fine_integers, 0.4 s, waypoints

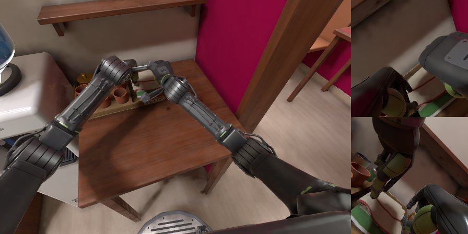R 675 -7 82, 63 11 -77, 73 26 63, 11, tips 15 28 124, 15 66 125, 6 44 74, -10 40 66, -21 39 60. L 658 73 84, 25 -9 -96, -97 -2 -25, 12, tips 15 -28 124, 15 -65 125, 7 -44 72, -10 -40 66, -22 -39 59. Base. Head -8 52. Camera 98 -10 534, 61 -9 -79, -14 -99 0
67532,-729,8221,15284,20835,6642,1147,1524,2832,12404,1549,6551,12491,647,4406,7427,-971,4018,6609,-2143,3865,5955,65806,7306,8387,-21395,21109,-3673,1168,1471,-2785,12442,1520,-6543,12528,656,-4364,7164,-1021,-3995,6610,-2175,-3936,5894,0,0,0,-1403,9078

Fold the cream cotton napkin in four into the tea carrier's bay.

64205,-1548,11750,15051,20890,7188,2058,1515,2117,12404,1543,7263,12503,640,4320,7439,-980,4018,6554,-2120,3868,5961,62543,6781,11942,-21139,20948,-3796,2025,1559,-2137,12457,1521,-7233,12537,656,-4364,7364,-1023,-3996,6612,-2150,-3940,5914,1,0,-1,-1416,9068
